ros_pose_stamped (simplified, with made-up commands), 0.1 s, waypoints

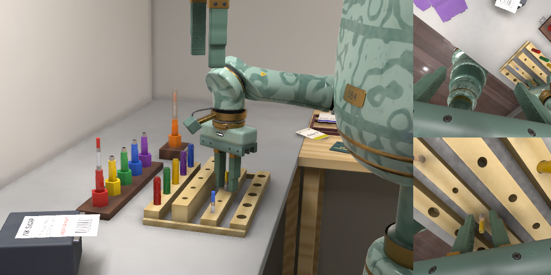R 240 -322 839, 0 0 -100, 56 -83 0, 24. L 346 -42 1139, 0 0 -100, 0 -100 0, 110. Base. Camera 506 709 1238, -20 -94 -28, -98 21 2
right_pose: {position: {x: 0.2400, y: -0.3220, z: 0.8392}, orientation: {x: -0.957, y: -0.291, z: 0.000, w: 0.001}}
right_gripper: {position: 0.0237}
left_pose: {position: {x: 0.3457, y: -0.0421, z: 1.1391}, orientation: {x: -1.000, y: 0.000, z: 0.000, w: 0.000}}
left_gripper: {position: 0.1100}
base: {forward: 0.0000, left: 0.0000, turn_left: 0.000}

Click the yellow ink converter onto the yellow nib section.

right_pose: {position: {x: 0.2406, y: -0.3215, z: 0.8373}, orientation: {x: -0.958, y: -0.287, z: 0.001, w: 0.001}}
left_pose: {position: {x: 0.3460, y: -0.0421, z: 1.1391}, orientation: {x: -1.000, y: 0.000, z: 0.000, w: 0.000}}
base: {forward: 0.0001, left: 0.0004, turn_left: 0.000}
